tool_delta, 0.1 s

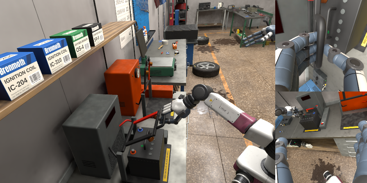R 681 329 1087, -92 37 -17, -4 32 95, 126, tips 0 -75 145, 23 74 147, 0 74 147, -23 74 147. L 79 562 687, -69 70 16, 68 71 -16, 4, tips 0 10 143, 23 -11 146, 0 -11 146, -23 -11 146. Camera 1730, -5 49 87, 100 9 0

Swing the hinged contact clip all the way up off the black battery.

R500499499500500500500 L500444491504500500496t500492496i500507497m500507497r500507497
